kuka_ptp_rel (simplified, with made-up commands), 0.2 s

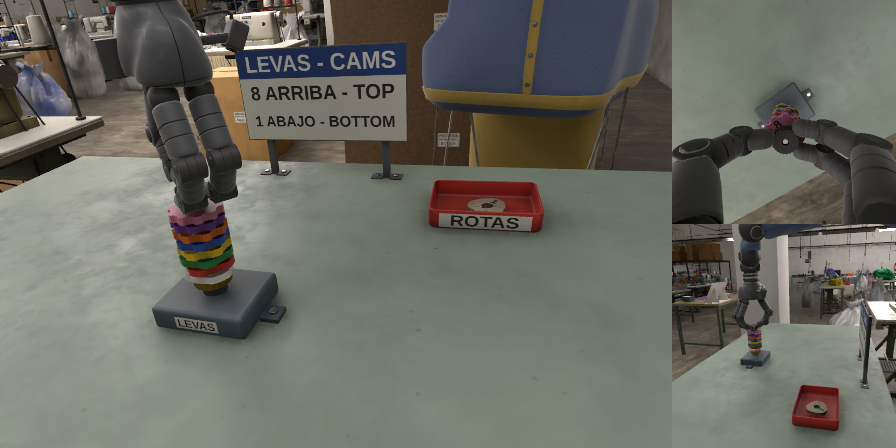R joints 115 18 -119 82 -73 26 83, 883 -80 140, 0 0 -100, 35 94 0, 20, tips 0 -22 158, 15 19 160, -15 22 160. Torso joints 625. Camera 1140 293 315, -70 -54 -46, -58 81 -8

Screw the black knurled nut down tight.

PTP_REL {A1 0.08, A2 0.12, A3 0.05, A4 0.34, A5 0.19, A6 -0.37, A7 -0.06}
GRIP(22.9)
SET_thumb({thumb_x 0.0, thumb_y -6.2, thumb_z 1.1})
SET_index({index_x 0.0, index_y 5.1, index_z 1.1})
SET_middle({middle_x 0.0, middle_y 5.3, middle_z 1.2})
